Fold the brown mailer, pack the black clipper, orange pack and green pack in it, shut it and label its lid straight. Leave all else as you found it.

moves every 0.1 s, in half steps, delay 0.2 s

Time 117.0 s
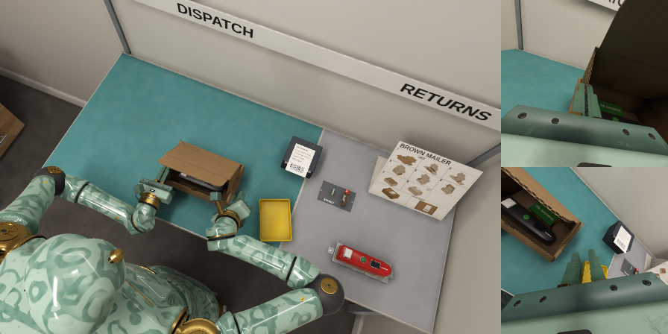C567 R501761337520567571575442534014e552716262 L440777369531508595595494469002e358752340

R493454506466486506500
R493454506466486506496
R490458505464486506500
R485460505464486506500
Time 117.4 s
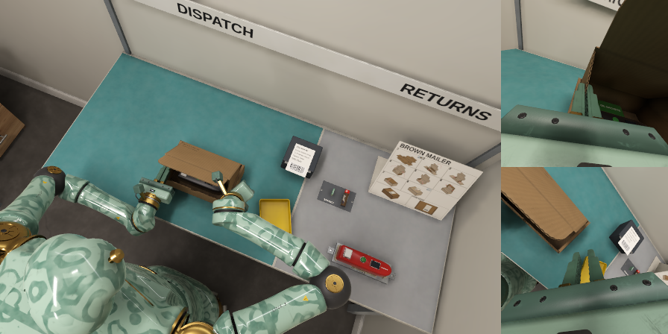C567 R500752339510584553572457554010e552702265 L440777369531508595595494469002e358752340

R476466506466484506500
R467472507466482506500
R460480511467482507500
R453488512467480507497
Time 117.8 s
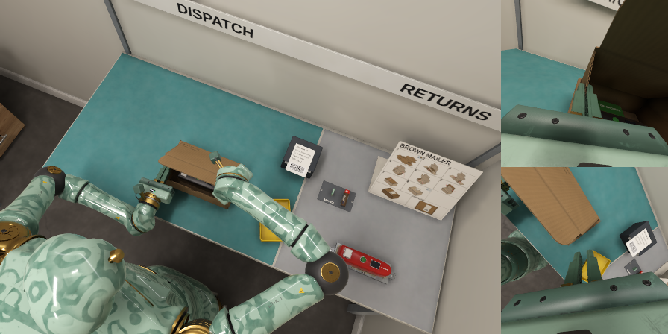C567 R496744340502595531566476571011e548693272 L440777369531508595595494469002e358752340

R450492514467480507500
R448492513468480505495
R446492512470480506500
R446494514470478506500
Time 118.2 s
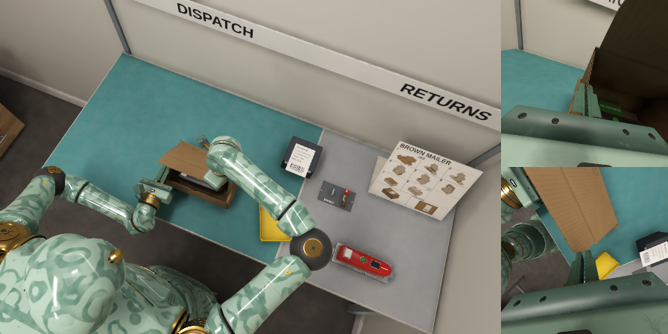C567 R487741343494600507556498583000e539688284 L440777369531508595595494469002e358752340

R440498518469482508500
R432500524471486509500
R449502517480492508500
R478502507
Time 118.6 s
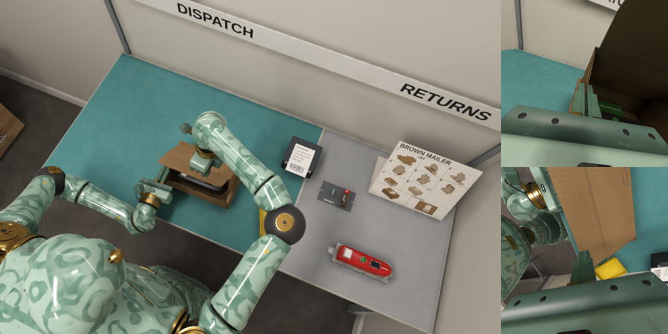C567 R474740347490598483543520588000e525687296 L440777369531508595595494469002e358752340

R498500499
hold
hold
R472508507493496502500
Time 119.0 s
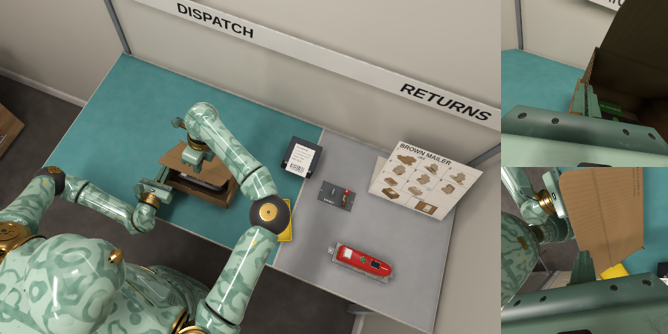C567 R470740348488596476540527588000e517688302 L440777369531508595595494469002e358752340

R445520511483492505500
R442538502486494503500
R459550489
R479556477
